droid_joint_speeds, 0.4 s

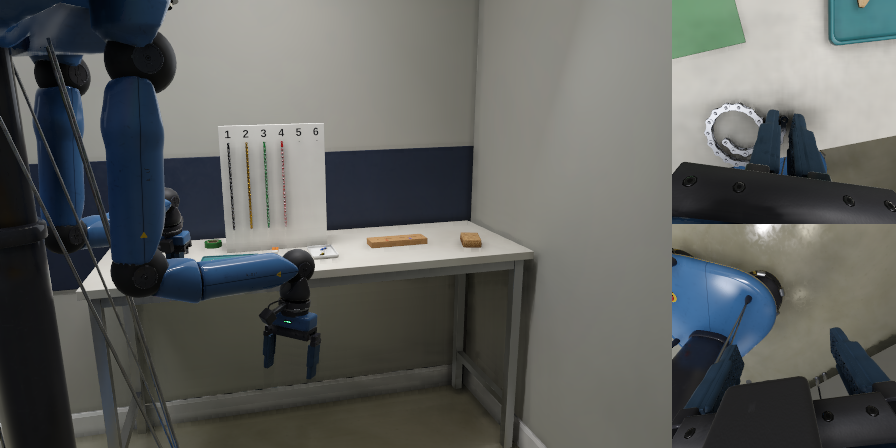R joints 12 -12 99 -2 -96 -36, 318 -274 727, -15 -1 -99, 40 -91 -5, 94. L joints 19 -14 115 -3 -94 -162, 357 320 803, 11 8 -99, 60 -80 0, 14. Torso joints 697. Base. Camera -299 -1099 1283, 66 71 -23, 73 -68 -2

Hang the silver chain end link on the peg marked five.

[0.00, 0.00, 0.00, 0.00, 0.00, 0.00, 0.00, 0.00, 0.00, -0.07, 0.00, 0.07, 0.00, 0.86, 0.000, 0.000, 0.000, 0.000]
